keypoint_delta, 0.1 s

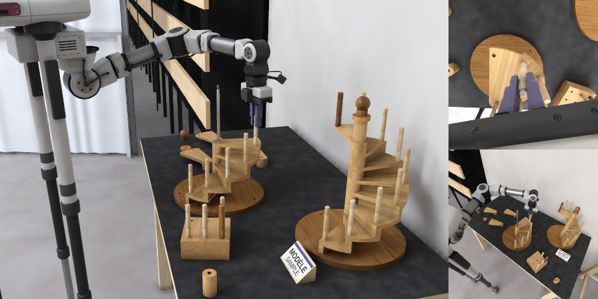R 100 471 1454, 1 100 0, 50 0 -87, 12. Base. Camera 746, 0 36 93, 100 0 0

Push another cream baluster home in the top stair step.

R500507500505500489494500510 B500500500
